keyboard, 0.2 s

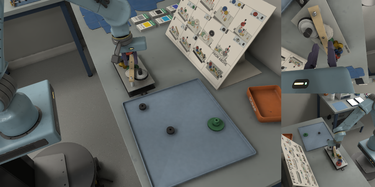R -109 495 627, 1 100 0, -100 1 -3, 25. Base. Camera 589, -9 73 68, 99 12 0

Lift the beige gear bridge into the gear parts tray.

> f10
